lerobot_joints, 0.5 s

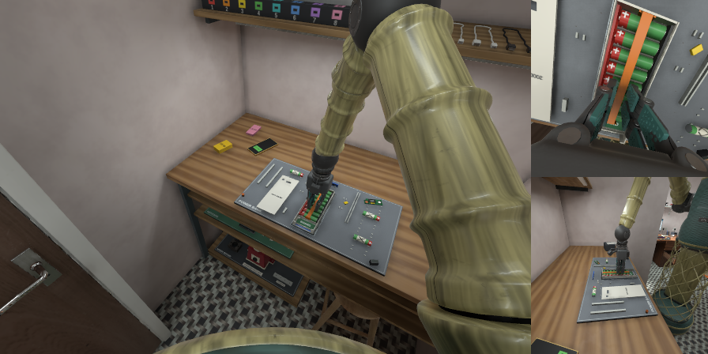R joints 120 -1 -3 99 9 -22 26, 747 -244 59, 0 0 -100, -57 -82 0, 19. Torso joints 794. Base. Camera 132 -6 797, 72 -5 -69, -7 -100 0
{"j1.pos": 120.3, "j2.pos": -0.8, "j3.pos": -3.2, "j4.pos": 98.8, "j5.pos": 8.6, "j6.pos": -22.0, "j7.pos": 26.0, "grip.pos": 17, "t1.pos": 793.9, "forward.pos": 0.0, "left.pos": 0.0, "turn_left.pos": 0.0}

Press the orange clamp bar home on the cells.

{"j1.pos": 119.2, "j2.pos": 0.3, "j3.pos": -3.9, "j4.pos": 95.4, "j5.pos": 8.1, "j6.pos": -24.3, "j7.pos": 25.3, "grip.pos": 17, "t1.pos": 793.9, "forward.pos": 0.0, "left.pos": 0.0, "turn_left.pos": 0.0}
